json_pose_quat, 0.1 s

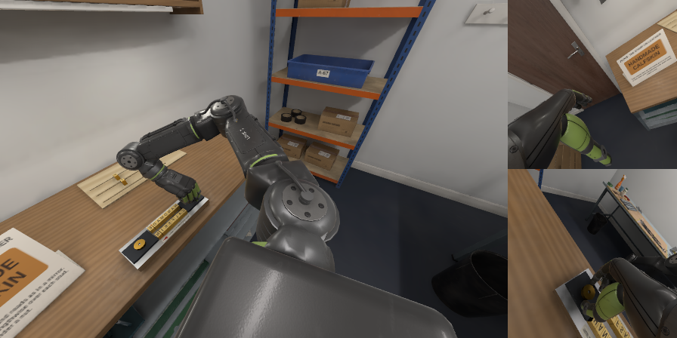R 399 -356 47, 2 1 -100, -97 -26 -2, 21, tips 15 22 124, 15 72 125, 6 43 74, -10 40 66, -21 40 59. L 350 352 344, 0 0 -100, -100 0 0, 96, tips 15 12 123, 21 -106 124, 4 -106 125, -13 -107 122, -28 -104 102. Base. Head -70 42. Camera 50 -77 537, 25 -70 -67, -94 -34 0
{"right": {"position": [0.399, -0.356, 0.047], "rotation": [0.008, -0.792, 0.610, -0.005], "gripper": 0.021, "thumb": [0.015, 0.022, 0.124], "index": [0.015, 0.072, 0.125], "middle": [0.006, 0.043, 0.074], "ring": [-0.010, 0.040, 0.066], "little": [-0.021, 0.040, 0.059]}, "left": {"position": [0.350, 0.352, 0.344], "rotation": [0.002, 0.707, -0.707, 0.000], "gripper": 0.096, "thumb": [0.015, 0.012, 0.123], "index": [0.021, -0.106, 0.124], "middle": [0.004, -0.106, 0.125], "ring": [-0.013, -0.107, 0.122], "little": [-0.028, -0.104, 0.102]}, "base": [0.000, 0.000, 0.000], "head": [-1.222, 0.738]}

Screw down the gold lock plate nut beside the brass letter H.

{"right": {"rotation": [0.006, -0.817, 0.576, -0.008]}, "left": {"rotation": [0.001, 0.707, -0.707, 0.000]}}
